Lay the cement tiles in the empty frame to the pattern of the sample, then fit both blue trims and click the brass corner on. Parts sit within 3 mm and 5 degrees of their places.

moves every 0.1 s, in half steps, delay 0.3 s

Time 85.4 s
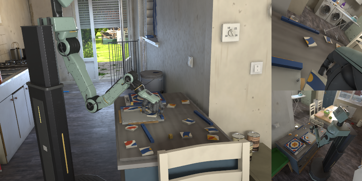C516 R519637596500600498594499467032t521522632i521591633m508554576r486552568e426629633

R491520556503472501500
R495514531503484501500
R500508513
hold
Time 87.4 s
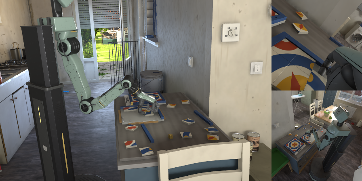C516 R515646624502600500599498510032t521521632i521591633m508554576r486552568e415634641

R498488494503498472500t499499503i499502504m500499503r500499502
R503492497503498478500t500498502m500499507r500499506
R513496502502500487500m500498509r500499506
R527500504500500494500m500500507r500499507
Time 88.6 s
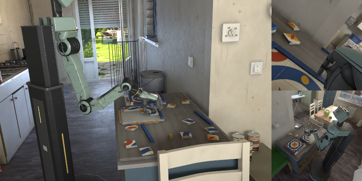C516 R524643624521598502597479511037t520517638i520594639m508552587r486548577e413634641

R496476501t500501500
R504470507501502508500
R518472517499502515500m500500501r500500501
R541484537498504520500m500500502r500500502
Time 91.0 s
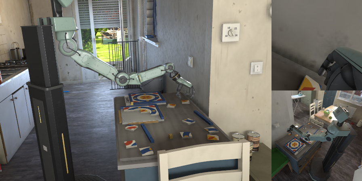C516 R586641683499600500600501490037t520518638i520595639m508552589r486548579e472594665

R500522500499500498500
R498540501
R498540501499500498500
R500524500t500501497i500498497
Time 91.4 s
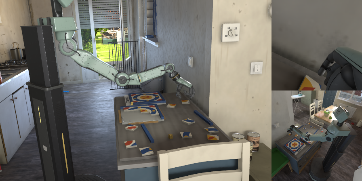C516 R585641683499600500600501490037t520518638i520595639m508552589r486548579e472595665

R500518500t502505491i502495491
R499516498t502508492i502492492
R500512500t502510495i501496498
R500506500t499501503i500498502
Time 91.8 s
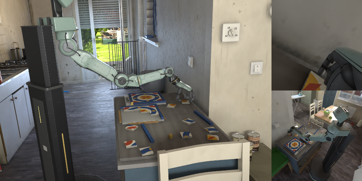C516 R585648683501600500600499490037t520518637i520594638m508552589r486548579e470597665

R500506500t498502503i500495502m500500497r500500497
Rt499505502i501492500m500500496r500500496
hold
Rt499507498i501492497m500500496r500500497
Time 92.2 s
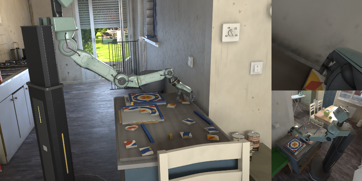C516 R585650683501600500599499490031t522522631i521592633m508552589r486548579e470597665

Rm500500496r500500497
hold
R499506498i501493498m500500496r500501497
R497492499
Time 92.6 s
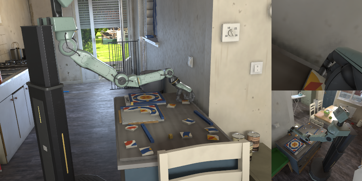C516 R586650683501600500599499490031t522522632i521591634m508552585r486548575e470597665

R497474497m500500496r500501497
R491456492
R478450484500498500500m500501498r500501497
R459454471501496502500
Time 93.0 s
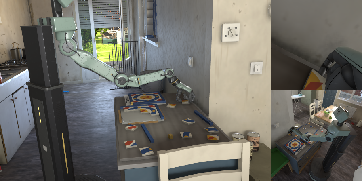C516 R585650683501600500599499490031t521522632i521591633m508552580r486549571e470597665

R445460461501496502500t501507499m500502499r500501498
R431476449501494502500
R419490438501494502500
R411498432499494503500
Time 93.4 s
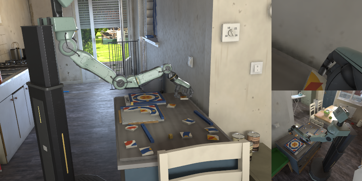C516 R581640679501600500600499491031t520522632i521591633m508553577r486550568e467601663

R406500429499494504500
R406502429501492504500
R406502429501492502500
R406502429499494503500
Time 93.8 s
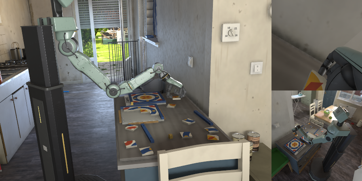C516 R564636666501600500600499495032t521522632i521591633m508554576r486551567e454614656

R406500429499494503500
R406500429499492503500
R406502429499492504500
R406502429501494504500
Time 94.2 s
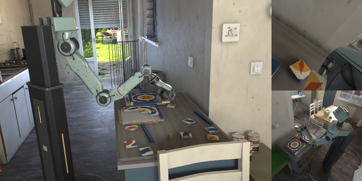C516 R543637651501600500600499501032t521522632i521590633m508554576r486551567e439625648

R406500429501494502500
R412506434499494503500
R422514441499494503500
R441518454501494502500
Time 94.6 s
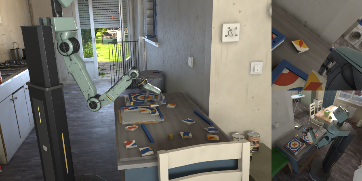C516 R522637636501600500600499506032t521522632i521590633m508554576r486551567e425631643

R461518470
R481514485
R494506494499500503500
hold
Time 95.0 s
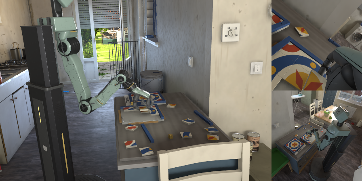C516 R506639624501600500599499510032t521522632i521590633m508554576r486551567e413634641

hold
R499502503
R499514503499502498500
R501528502501502496500
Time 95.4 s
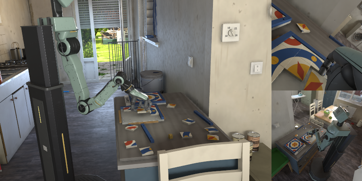C516 R503641622500600500599500511032t521522632i521591633m508554576r486551567e411635641

R500526500501502496500
R500520500
R501512502
R500504506t501505499i501495499r500501500
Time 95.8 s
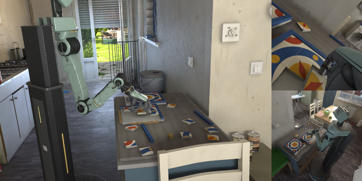C516 R503644622501600500599499510032t521522632i521591633m508554576r486551567e408635642

R499498504t500502500i500498500r500501500
R499494503t500500501i500500501r500499500
R498492501t500499502i500500502r500499500
R500492500499500498500t499499503i500501502
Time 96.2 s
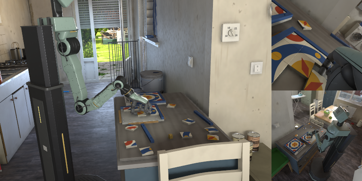C516 R503647622502600500600498510032t521522632i521591633m508554576r486551567e406636643

R499490496501498489500t498499502i499501502
R498490494502498480500t499499503i499502504
R501492496502498480500t500499502m500499503r500499503
R506496500502498487500t501498502i500501502m500498508r500499506
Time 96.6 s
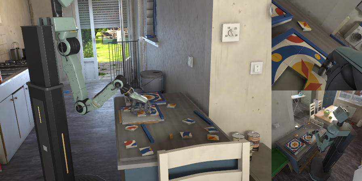C516 R503645623503600500600497509034t520520634i521592635m508554576r486551567e406636643

R518500503502500493500i500501500m500498509r500500508
R527502504t500499501m500500507r500499507
R528500503
R525500505
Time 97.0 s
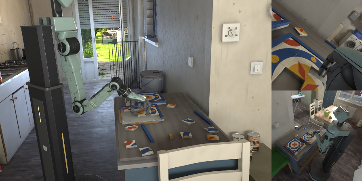C516 R504644622515599502598485511036t520518637i520594639m508553580r486550570e401636645

R518500503t500501500
R511500501
hold
hold
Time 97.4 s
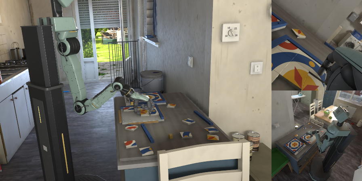C516 R510644623516599502598484511038t519517638i520595639m508553587r486549577e404636643

R498488501
R494476500t501502499
R491470490498504507500
R488470476498510513500t500500499m500499502r500500501
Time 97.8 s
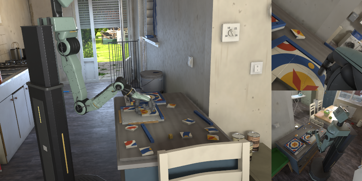C516 R511643623516599502598484510038t520517638i520595639m508553587r486549577e405636643

R481480454500520515500t500499500r500500502
R469492430500530515500m500500502
R459498412500536515500
R454500403500542515500r500500501
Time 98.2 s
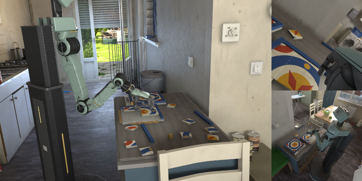C516 R509638620512599501599488507036t520518637i520595639m508553587r486549577e409635641

R451500400501544508500m500500501
R451502400499544504500
R454510408499540503500
R462518422498534501500
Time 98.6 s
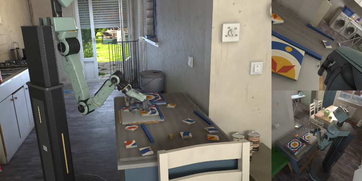C516 R500637603501600501598499481037t520518637i520595639m508553589r486549579e411634637

R472520444498524501500
R483516468498514501500
R493510485
R499504496498502501500
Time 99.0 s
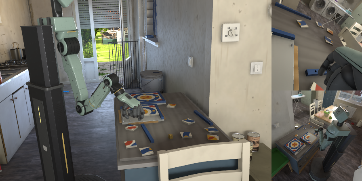C516 R490639583500600501588501453037t520518637i520595639m508552590r486549580e409634635

hold
hold
R500520500
R500540500499500498500
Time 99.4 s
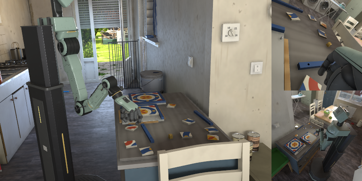C516 R488641578500600501585500447037t520518637i520595639m508552590r486549580e408634635

R498540501
R498526501t500502497i500498497
R500518500t502505492i502495492
R502514499t502508492i502492492
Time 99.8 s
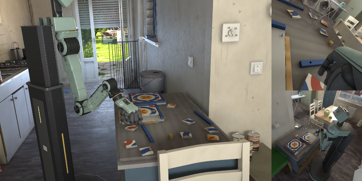C516 R488645578500600500585500447037t520518637i520595639m508552590r486549580e405635637

R502512499t501508496i500500499
R500506500t499501503i500498502m500500499r500500499
R500506500t498502503i500495502m500500496r500500497
Rt499505502i501492501r500500496
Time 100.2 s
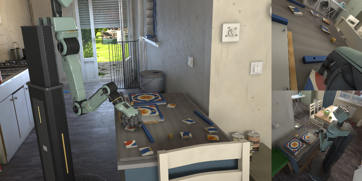C516 R488650578500600500585500447031t522522631i522591632m508552590r486549580e403636639

Rm500500496
Rt499507498i501492497m500500496r500500497
Ri501493497m500500496r500500497
hold
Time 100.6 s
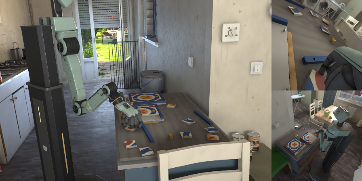C516 R488650578501600500585499447031t522522632i521591634m508553586r486549577e403635639

R498506501m500500496r500501497
R498492501
R498474501m500500496r500501497
R506456506498496501500
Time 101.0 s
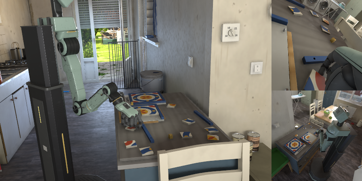C516 R488650578501600500585499447031t522522631i521591632m508553582r486549573e403636639

R516450516500490500500m500501497r500501497
R529452533500478500500
R545458549501470502500
R555476560501464502500
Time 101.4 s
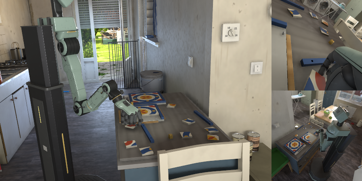C516 R489645579500600500585499448031t521522632i521591633m508553577r486550570e405635637

R562492568503458501500
R563500572502456499500
R562502570502456499500
R558508563502460499500
